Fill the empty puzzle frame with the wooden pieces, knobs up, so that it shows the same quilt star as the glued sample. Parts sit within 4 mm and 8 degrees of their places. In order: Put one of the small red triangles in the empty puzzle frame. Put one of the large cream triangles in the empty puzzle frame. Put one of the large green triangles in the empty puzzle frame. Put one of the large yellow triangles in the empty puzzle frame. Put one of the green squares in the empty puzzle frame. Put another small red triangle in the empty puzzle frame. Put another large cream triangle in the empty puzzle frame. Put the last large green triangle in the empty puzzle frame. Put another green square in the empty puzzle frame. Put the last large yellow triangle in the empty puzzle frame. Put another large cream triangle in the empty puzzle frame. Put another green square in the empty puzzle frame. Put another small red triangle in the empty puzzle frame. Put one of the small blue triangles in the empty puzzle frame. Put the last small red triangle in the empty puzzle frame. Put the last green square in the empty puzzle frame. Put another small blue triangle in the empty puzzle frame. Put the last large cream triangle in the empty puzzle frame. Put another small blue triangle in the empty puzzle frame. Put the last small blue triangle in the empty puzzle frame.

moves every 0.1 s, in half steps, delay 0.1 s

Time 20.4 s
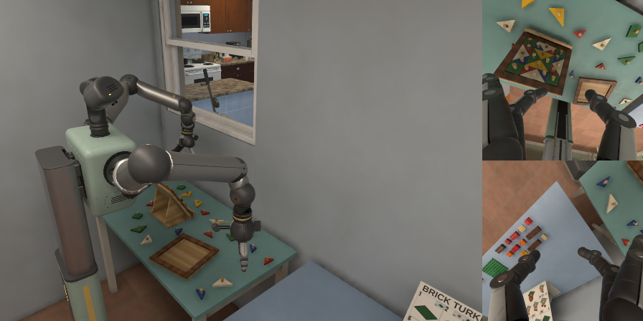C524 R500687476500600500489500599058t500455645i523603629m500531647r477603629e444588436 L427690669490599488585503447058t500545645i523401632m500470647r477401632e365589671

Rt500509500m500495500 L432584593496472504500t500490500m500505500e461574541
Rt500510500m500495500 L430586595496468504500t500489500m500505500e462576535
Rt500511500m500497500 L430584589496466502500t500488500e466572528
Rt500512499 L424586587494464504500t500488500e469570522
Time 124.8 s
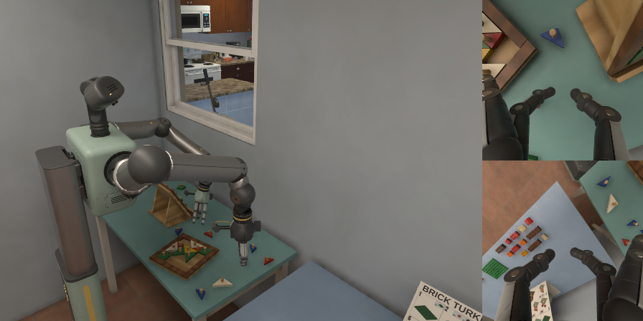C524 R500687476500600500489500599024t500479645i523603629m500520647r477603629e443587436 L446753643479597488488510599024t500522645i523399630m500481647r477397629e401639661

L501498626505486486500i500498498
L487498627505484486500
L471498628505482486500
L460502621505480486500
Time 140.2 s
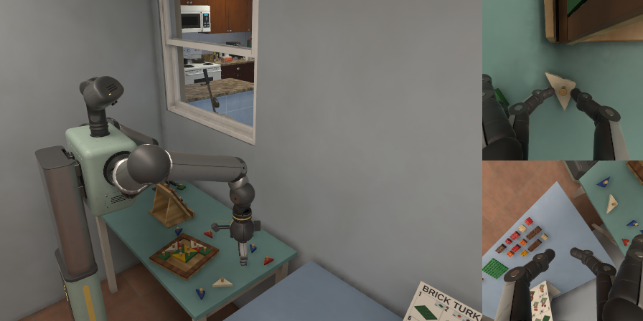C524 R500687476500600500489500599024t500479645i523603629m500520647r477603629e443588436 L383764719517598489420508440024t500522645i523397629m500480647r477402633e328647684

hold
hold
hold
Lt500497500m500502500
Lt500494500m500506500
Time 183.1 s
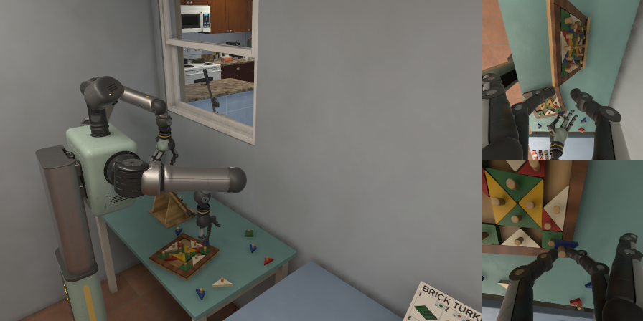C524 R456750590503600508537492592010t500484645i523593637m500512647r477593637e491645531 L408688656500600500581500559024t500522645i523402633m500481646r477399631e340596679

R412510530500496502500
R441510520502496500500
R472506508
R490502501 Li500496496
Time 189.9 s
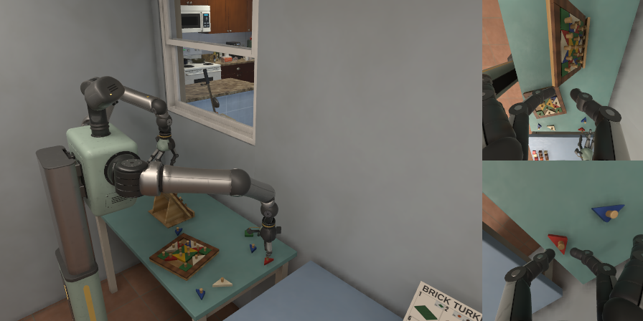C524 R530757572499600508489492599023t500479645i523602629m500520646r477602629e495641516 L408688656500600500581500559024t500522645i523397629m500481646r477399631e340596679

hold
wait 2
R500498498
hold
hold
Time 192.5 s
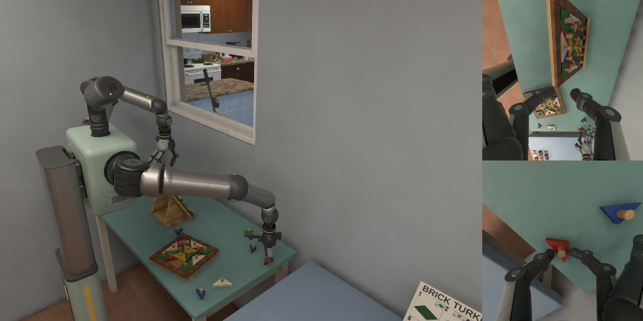C524 R531765572499600508489492599023t500479645i523602629m500520646r477602629e493648519 L408688656500600500581500559024t500522645i523397629m500481646r477399631e340596679

hold
Rt500504500m500497500
Rt500506500m500495500
R498498498
Rt500506500m500495500
Rt500506500m500495500
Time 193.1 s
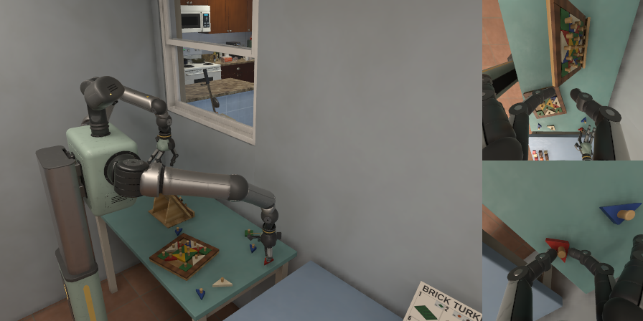C524 R531765572499600508489492599015t500483645i523602629m500516646r477602629e493648519 L408687656501600500581500559024t500522645i523397629m500481646r477399631e340596679

Rt500506500m500495500
Rt500502499m500498499
Rt500502498i500497503m500496498r500497503
R498490498
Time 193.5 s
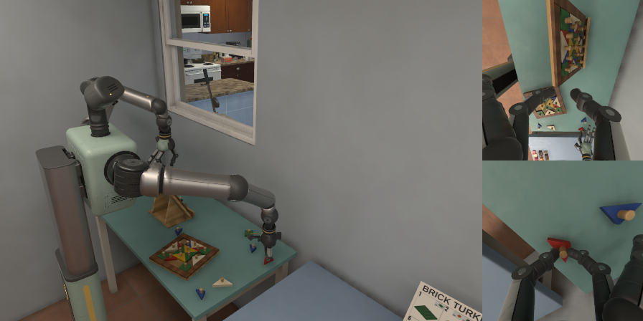C524 R531765572499600508489492599010t500487646i523602629m500514647r477602629e493648519 L408687655501600500581500559024t500522645i523397629m500481646r477399631e340596679

R498478498t500503499i500495504m500495498r500495504
R488458497500496500500i500495504r500495504
R472434496500492500500
R444432496500482500500i500497502m500496499r500497502 L498498498
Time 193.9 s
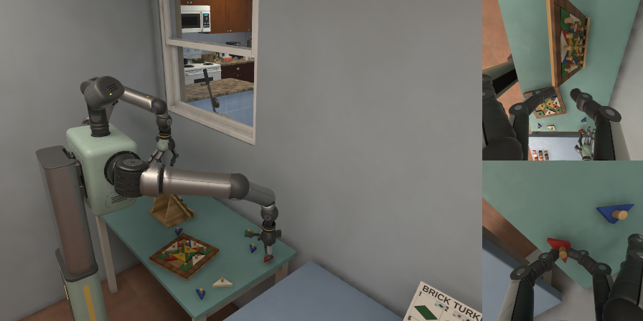C524 R530760572499600508487492599009t500486645i523598633m500513646r477598633e495645516 L408688656500600500581500559024t500522645i523397629m500481646r477399631e340596679

R409458490500468500500e509460463
R383482488500458502500e504468468
R371492489500454502500
R369498489498454502500
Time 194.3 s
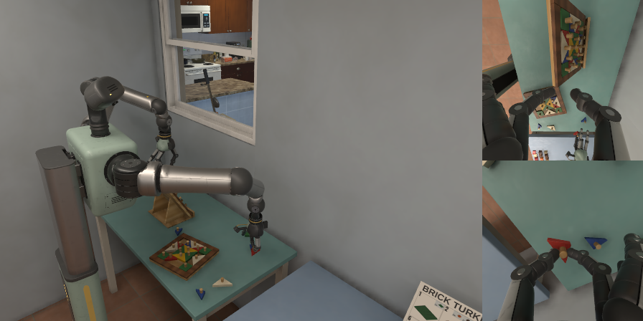C524 R512750571498600508466492594009t500487645i523595635m500514647r477595635e497635507 L408687655500600500581500559024t500522645i523397629m500481646r477399631e340597679

R367500487498452502500
R365500487500452502500e500510500
R365498487500452502500e499520508
R369500489500454500500
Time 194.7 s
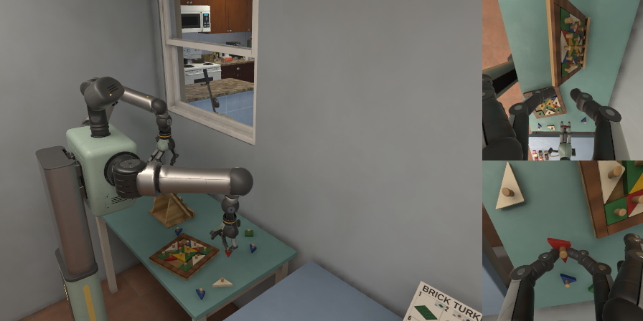C524 R483750568495600506434492575009t500487645i523594635m500514647r477594635e497635504 L408688656500600500581500559024t500522645i523397629m500481646r477399631e340597679

R367502489500452500500
R373508489498456502500
R389508492500462502500e490520561
R415508492500470502500
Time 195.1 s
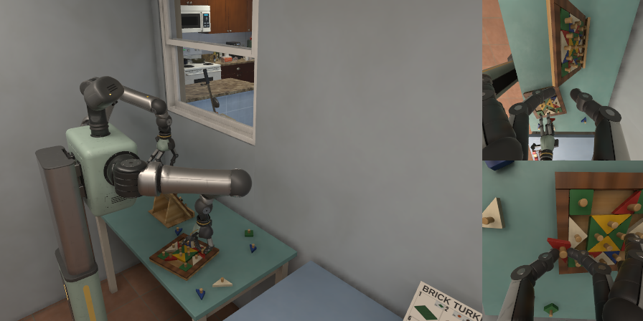C524 R455751566493600504412492548009t500487645i523595635m500514647r477594635e496640513 L408687656500600500581500559024t500522645i523397629m500481646r477399631e340596679

R451504493500482502500
R478502496
R494502496500498500500
hold
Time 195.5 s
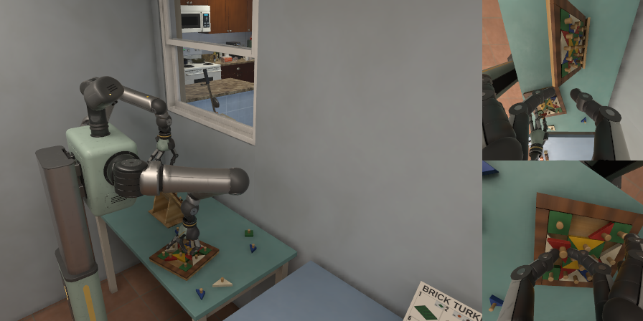C524 R442753565492600503406492534009t500487645i523595635m500514647r477594635e494642520 L407688656501600499581500559024t500522645i523397629m500481646r477399631e340596679

hold
hold
hold
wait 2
R500510500502496498500
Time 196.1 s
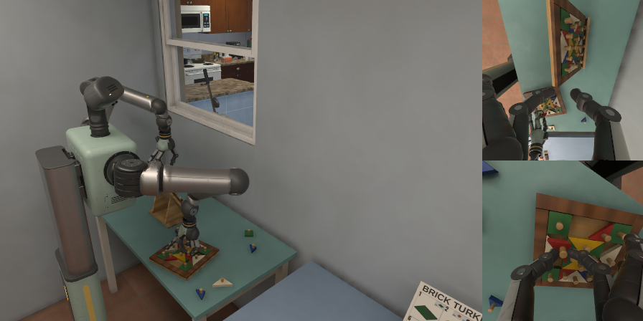C524 R442753565492600502406492534009t500487645i523595635m500514647r477594635e494643520 L408688656501600500581500559024t500522645i523397629m500481646r477399631e340596679

R502522500502492498500
R502524498
R500520498500498498500
R498514498
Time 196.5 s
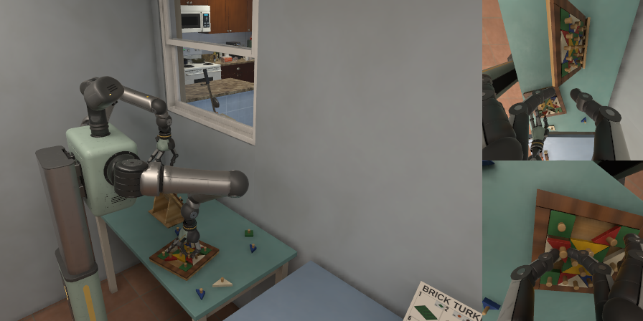C524 R443757565493600503405493530009t500487645i523595635m500514647r477594635e494645521 L408688656501600500581500559024t500522645i523397629m500481646r477399631e340596679

R498508498
R500506498
R500506498
R500508498
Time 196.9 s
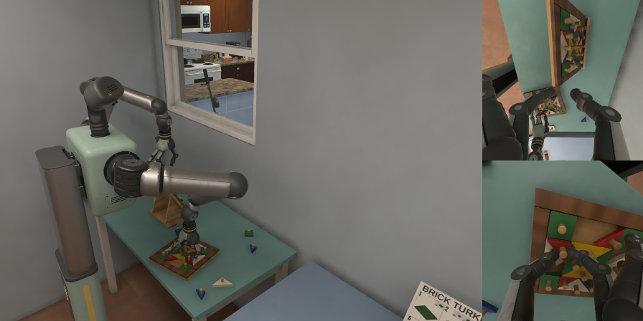C524 R442759565494600503405493530009t500487645i523595635m500514647r477594635e493647522 L408688656501600500581500559024t500522645i523397629m500481646r477399631e340596679

R500510498
R498508498
R498506498
hold
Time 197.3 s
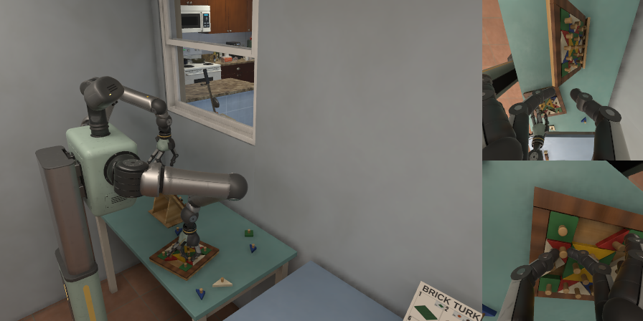C524 R442762565494600503405493530009t500487645i523595635m500514647r477594635e493649522 L408688656501600500581500559024t500522645i523397629m500481646r477399631e340596679

hold
R500500500
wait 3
Rt500501500m500497499
R498500498t500501500m500499500
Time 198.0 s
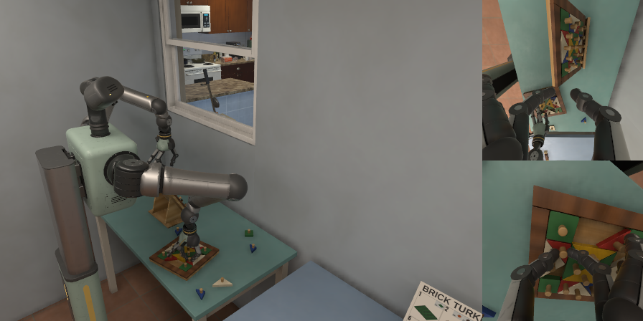C524 R442762565494600503405493530009t500487645i523595635m500514647r477594635e493649522 L408688656501600500581500559024t500522645i523397629m500481646r477399631e340596679

Rt500499500m500501500
hold
Rt500498500m500502500
R500498498t500498500
R500490498t500494500m500505500
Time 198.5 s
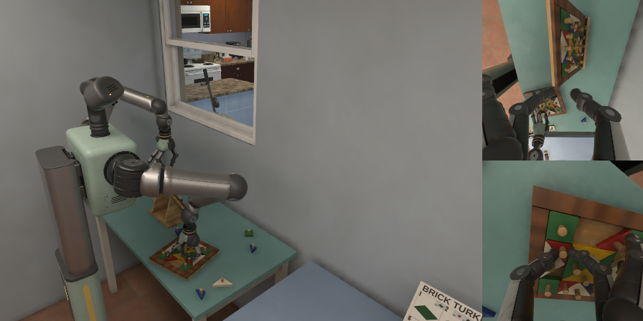C524 R442762565494600503405493530012t500485645i523595635m500515647r477594635e493649522 L408688656501600500581500559024t500522645i523397629m500481646r477399631e340596679

R498478500500502500500t500492500i500504497m500505500r500504497
R491462513502508500500t500494500i500506496r500506496e503474512
R484456527500514500500i500506495r500506495
R472468552500526502500i500504497r500504497
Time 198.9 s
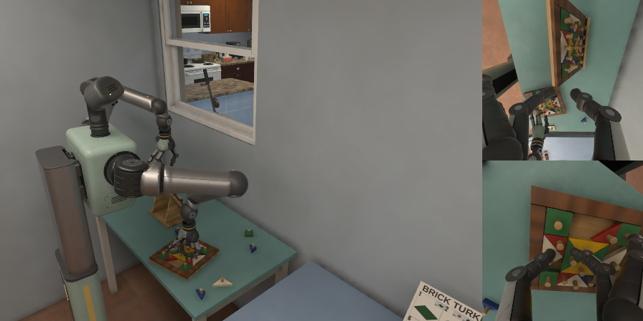C524 R441756567494600504406493534023t500479645i523600632m500520647r477600632e493646523 L408687656501600500581500559024t500522645i523397629m500481646r477399631e340596679

R459486575500538502500
R450496590500546500500i500504497r500504497
R448498594500548500500i500502498r500502498e456518591
R457502575500540500500
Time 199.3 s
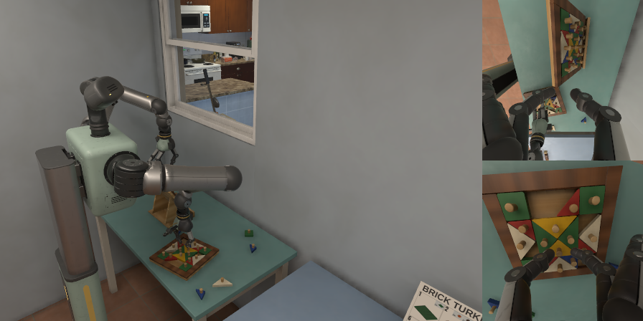C524 R432753584494600505420493560025t500478645i523602630m500520647r477602630e488648537 L408688656500600500581500559024t500522645i523397629m500481646r477399631e340596679

R468504554502530500500i500502498r500502498
R482506529502516502500
R495508508500506500500
R500506500502502500500
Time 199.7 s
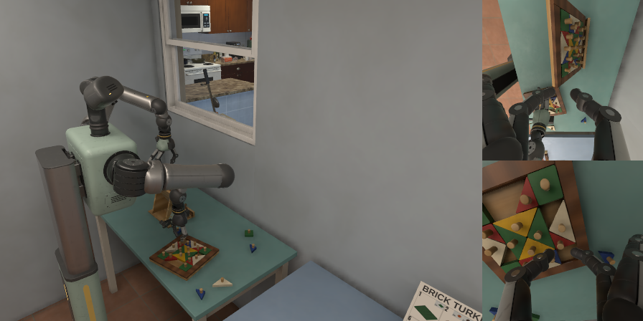C524 R427755595495600505433493574025t500478645i523601631m500520647r477601631e481651548 L407688656501600499581500559024t500522645i523397629m500481646r477399631e340596679

hold
R500498498
R498498498500500500500
hold
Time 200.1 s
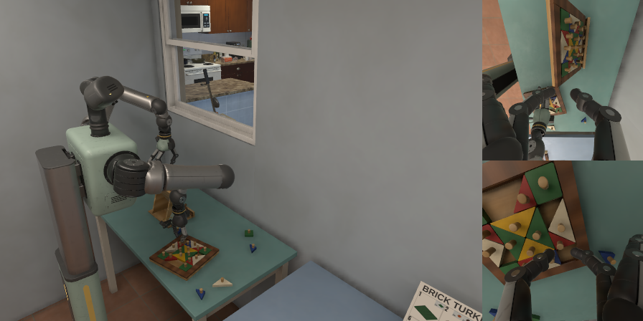C524 R427755595495600506433492574025t500478645i523601631m500520647r477601631e481652549 L408688656501600499581500559024t500522645i523397629m500481646r477399631e340596679

R500498498
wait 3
R502498498
hold
hold
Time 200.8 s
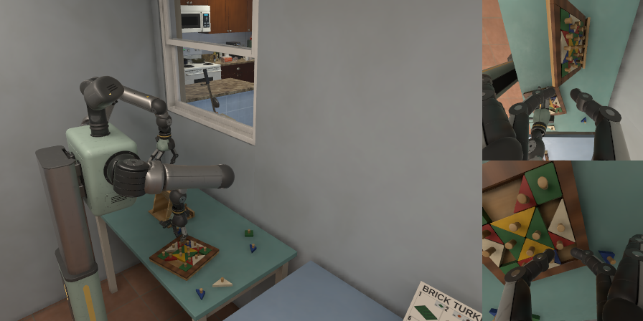C524 R427755595495600506433492574025t500478645i523601631m500520647r477601631e481652549 L407688656501600499581500559024t500522645i523397629m500481646r477399631e340596679

R500500496
hold
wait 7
R500508498
R500518496
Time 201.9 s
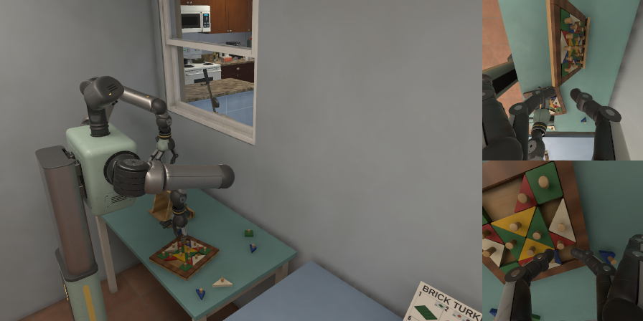C524 R427756595495600506433492574025t500478645i523601631m500520647r477601631e481652548 L407688656501600499581500559024t500522645i523397629m500481646r477399631e340596679

R500524494
R500524496
R500516498
R500508498
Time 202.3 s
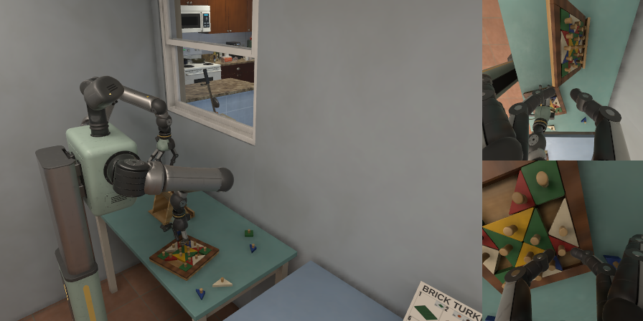C524 R427761595495600506433492574025t500478645i523601631m500520647r477601631e480655548 L408688656501600499581500559024t500522645i523397629m500481646r477399631e340596679

hold
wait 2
Rt500504500i500502498m500496500r500502498
Rt500506500m500494500
hold
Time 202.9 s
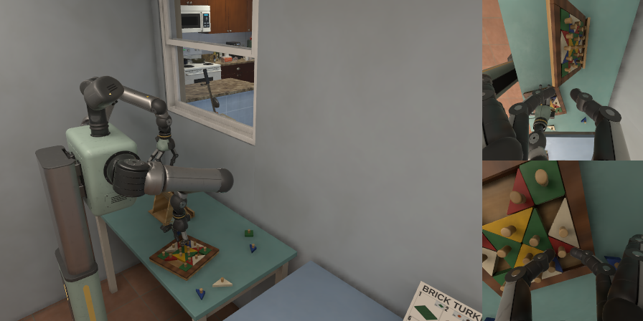C524 R427761595495600506433492574022t500479645i523601631m500519647r477601631e480656548 L407688656501600499581500559024t500522645i523397629m500481646r477399631e340596679

Rt500506500i500502498m500494500r500502498
Rt500506500m500494500
Rt500506500m500494500
Rt500502499i500502498m500496499r500502498
